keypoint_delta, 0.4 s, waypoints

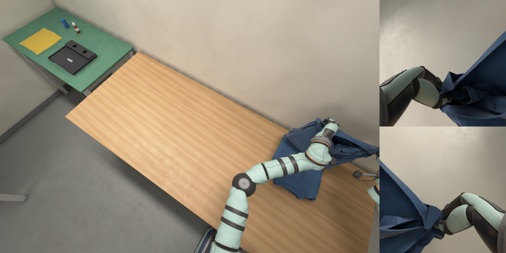R 784 655 209, 43 60 67, 33 -80 51, 0, tips 12 30 104, 18 39 104, 3 41 106. L 602 656 327, 43 60 67, -33 80 -51, 1, tips 13 -29 104, 18 -43 106, 3 -43 107. Base. Camera 1048, 1 90 43, 100 -1 0

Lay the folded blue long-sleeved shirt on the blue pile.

R509506519502497502501496501t506537479i496476484m501484490 L510505517502494506498501501t505462478i496528483m502516489 B500500500
